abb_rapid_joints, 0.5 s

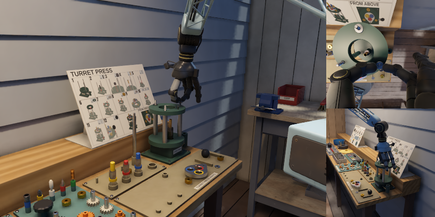R joints -15 56 -33 75 37 51 42, 907 -41 230, 13 2 -99, 38 -92 4, 13, tips 0 -21 158, 30 95 176, 0 15 160, -30 94 176. Torso joints 696. Camera -99 604 488, 85 -47 -24, -48 -88 2
MoveAbsJ [-15.3,55.8,-32.7,75.4,36.6,51.3,41.9], vmax, fine, tool0;
g_MoveTo 12.5;
Set_thumb [0.0,-21.3,158.0];
Set_index [30.3,94.9,176.4];
Set_middle [0.0,14.5,160.4];
Set_ring [-30.3,94.3,175.9];
Set_torso [696.3];

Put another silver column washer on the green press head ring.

MoveAbsJ [-15.6,56.7,-33.1,75.4,37.7,50.8,41.2], vmax, fine, tool0;
g_MoveTo 0.0;
Set_thumb [0.0,-16.3,155.6];
Set_index [30.3,94.9,176.5];
Set_middle [0.0,6.9,156.6];
Set_ring [-30.3,94.4,175.8];
Set_torso [694.9];
